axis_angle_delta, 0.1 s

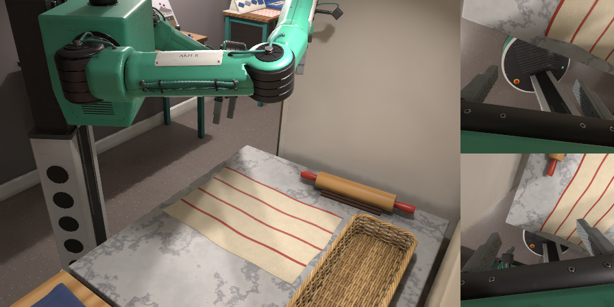R 577 35 372, 0 0 -100, 0 -100 0, 110. L 370 115 155, -12 -22 -97, -35 -90 25, 110. Camera 399 -1082 726, 0 86 -51, 100 2 3

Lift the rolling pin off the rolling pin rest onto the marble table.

right position: 0.0 0.0 0.0
left position: -0.8 -2.2 -0.4; rotation: 0.55 -0.38 -0.74 5.6
